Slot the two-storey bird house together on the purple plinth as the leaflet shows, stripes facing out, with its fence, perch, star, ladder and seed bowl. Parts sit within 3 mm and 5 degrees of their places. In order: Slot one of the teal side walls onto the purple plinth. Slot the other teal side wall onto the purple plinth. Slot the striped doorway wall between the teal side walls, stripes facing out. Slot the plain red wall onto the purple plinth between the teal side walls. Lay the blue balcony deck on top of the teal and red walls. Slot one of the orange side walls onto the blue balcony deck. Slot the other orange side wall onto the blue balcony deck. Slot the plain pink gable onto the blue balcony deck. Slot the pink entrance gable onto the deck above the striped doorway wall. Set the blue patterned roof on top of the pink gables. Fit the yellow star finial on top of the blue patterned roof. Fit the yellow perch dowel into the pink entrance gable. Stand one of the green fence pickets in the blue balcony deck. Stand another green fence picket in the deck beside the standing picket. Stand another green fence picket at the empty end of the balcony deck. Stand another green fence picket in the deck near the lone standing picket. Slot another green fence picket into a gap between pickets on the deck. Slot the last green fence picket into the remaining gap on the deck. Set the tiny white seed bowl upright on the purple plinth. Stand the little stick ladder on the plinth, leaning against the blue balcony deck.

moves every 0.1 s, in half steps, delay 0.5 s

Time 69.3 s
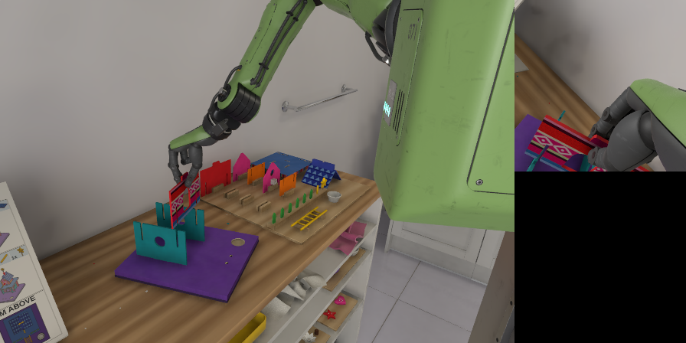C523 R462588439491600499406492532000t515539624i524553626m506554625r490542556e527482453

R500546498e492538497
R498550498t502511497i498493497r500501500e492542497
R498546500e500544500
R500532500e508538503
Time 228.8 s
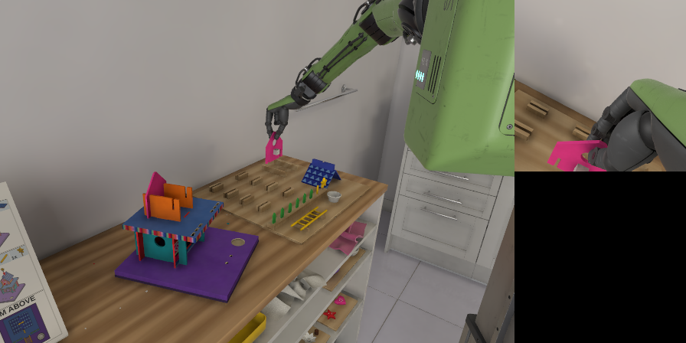C523 R516590535489599492421496562000t515539624i523553626m507553625r490542556e571501475

R414478433495492505500
R418476430497490504500
R421476426497490504500
R425476421497490504500
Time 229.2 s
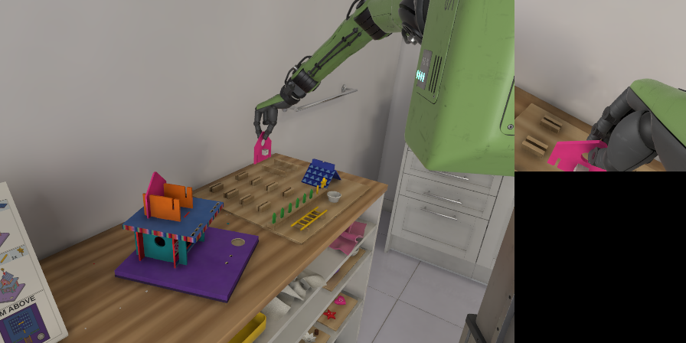C523 R504588528487599490420495559000t515539624i523553626m507553625r490542556e568498475

R429476419496492503500
R432476416498490502500
R440476411498490502500
R445474406498490500500
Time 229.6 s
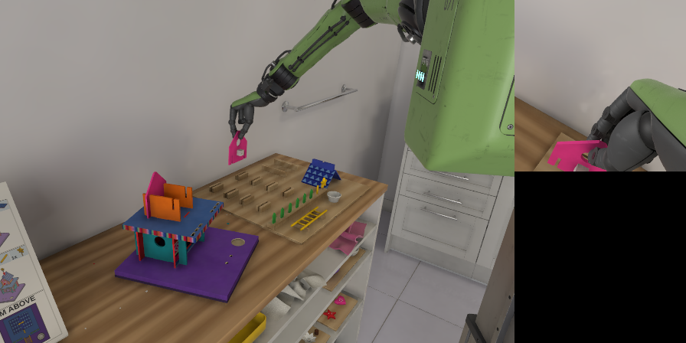C523 R486583513484598486416494554000t515539624i523553626m507553625r490542556e560492475

R451474404500490500500
R458476399502488500500
R464478398502488500500
R470480395502488500500
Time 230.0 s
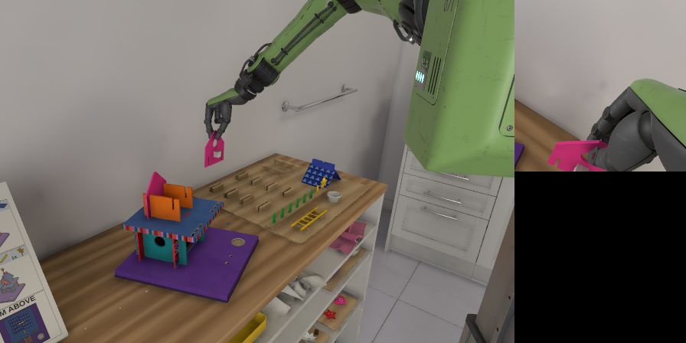C523 R471578495484597483412494548000t515539624i523553626m507553625r490542556e552485473

R478482392504488497500
R487484391506488497500
R496484394508488497500
R503488415506490497500
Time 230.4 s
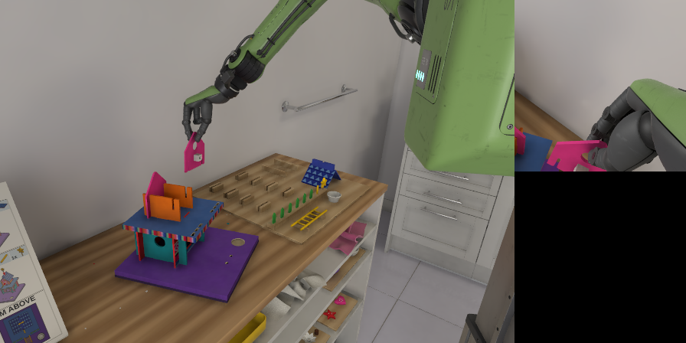C523 R461573474486597483409494541000t515539624i523553626m507553625r490542556e542476469

R507494445504494497500
R505496475502496498500
R503498494
hold
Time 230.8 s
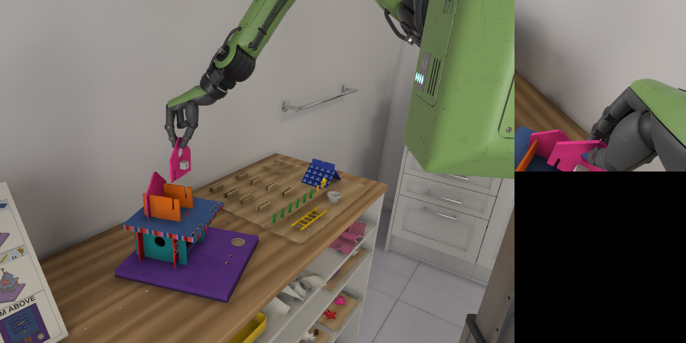C523 R457570451488598485406494532000t515539624i523553626m507553625r490542556e530467462

hold
hold
R500506500
R500514500e498512498
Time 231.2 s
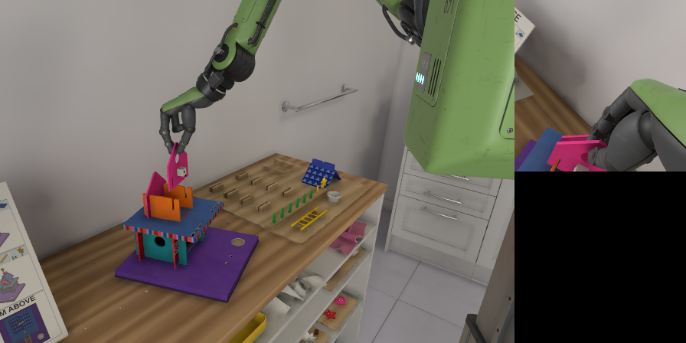C523 R458569440490599488404494528000t515539624i523553626m507553625r490542556e523461455

R500516500e500516500
hold
hold
hold
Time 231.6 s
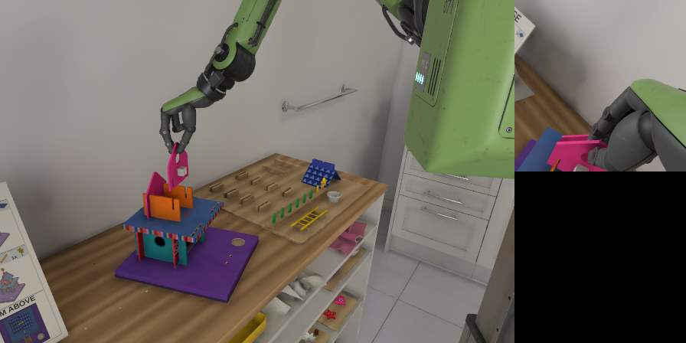C523 R458569440490599488404494528000t515539624i523553626m507553625r490542556e523461455

hold
hold
R500502500
R500514500e500514500
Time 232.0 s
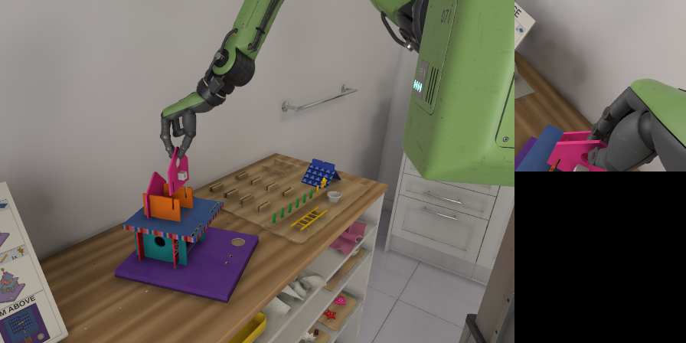C523 R458571441491599488404494528000t515539624i523553626m507553625r490542556e523464455

R500528500e502530500
R498540500e500540500
R498540500e500540500
R500530500e500530500
R500512498e500512500
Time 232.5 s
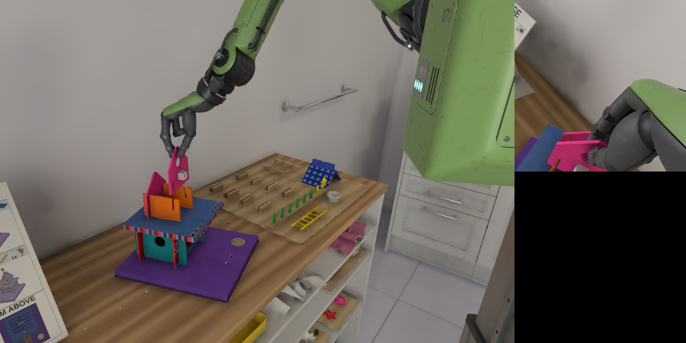C523 R458571440491599488404495528000t515539624i523553626m507553625r490542556e523464455

hold
hold
hold
hold
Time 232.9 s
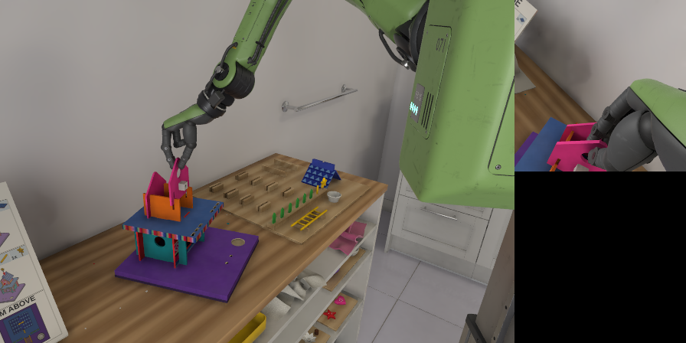C523 R458579441491599488404494528000t515539624i523553626m507553625r490542556e523471455

R500502500
R500508500e500510500
R500516500e500518500
R500518500e500520500
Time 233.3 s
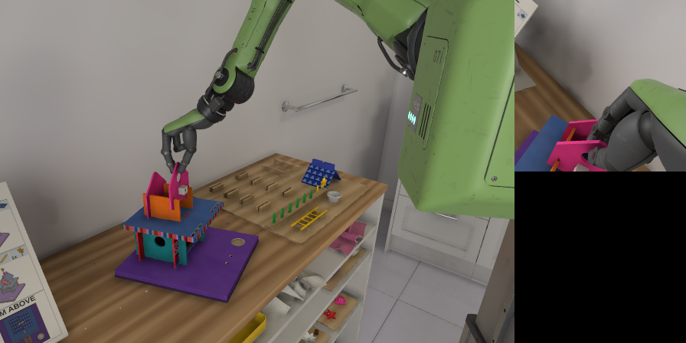C523 R458580440491599488404494528000t515539624i523553626m507553625r490542556e523473455

R500510500e500512500
hold
hold
hold
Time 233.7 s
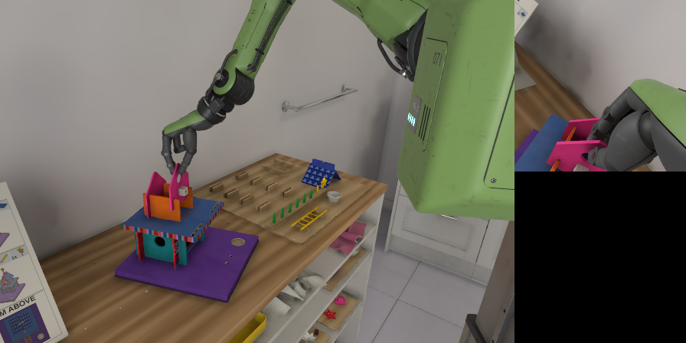C523 R458581440491599488404494528000t515539624i523553626m507553625r490542556e523473455

R500504500
R500516500e500516500
R500526500e502528500
R498528500e500530500
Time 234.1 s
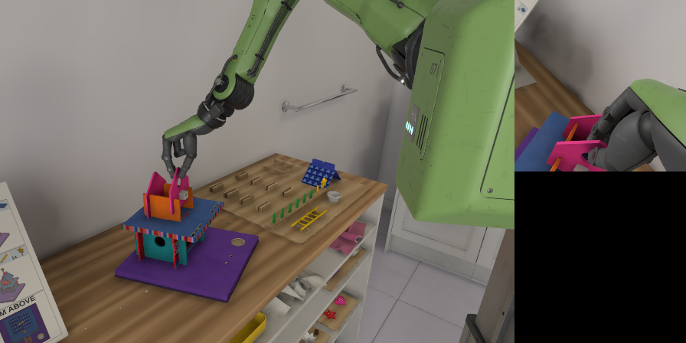C523 R458583440491599488404494528000t515539624i523553626m507553625r490542556e523476455

R498518500e500518498
R500506498
hold
Rm499495499r500501500
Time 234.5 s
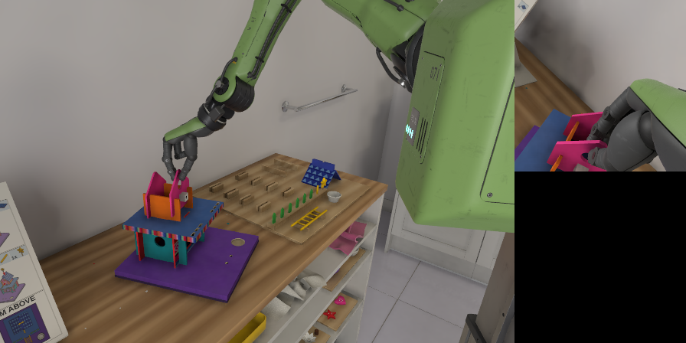C523 R459586440491599488404495528000t515539624i523553626m507553625r490542556e523477455

hold
Rt501510497m499495498
Rt501505499i499497499m500498499
Rt500499500i500501500m501500499r500499500
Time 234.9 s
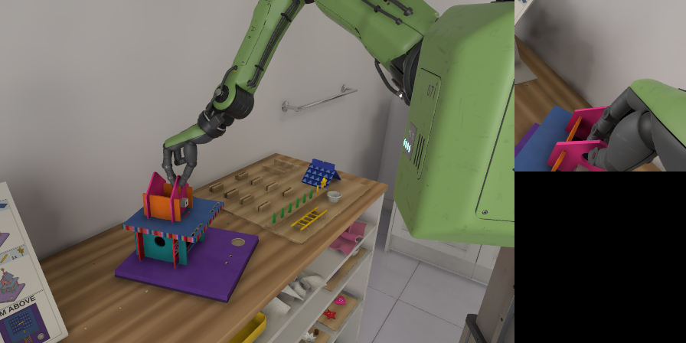C523 R458588440490599488404494528000t515539624i523553625m507553625r490542556e523481455

Rt500499500i500502500m501502500
Rt500497500i500503500m500503500
Rt500497500i500504500m500504500
Rt500493500i500508500m500508500r500499503
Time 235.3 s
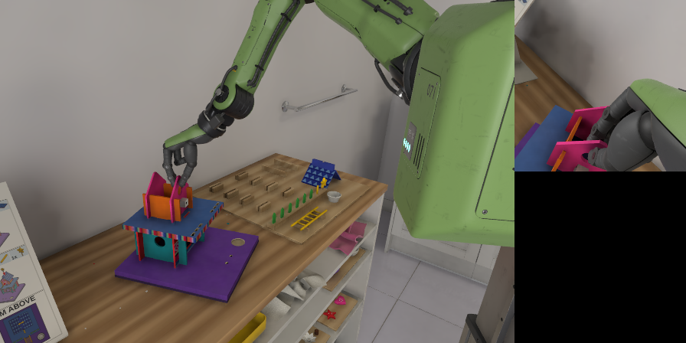C523 R458588440490599488404494528000t515538624i523553625m506553626r490543556e523481455

Rt500496500m500507500r500499505
Rr500499505
Rt500499500r500499506
Rr500499505
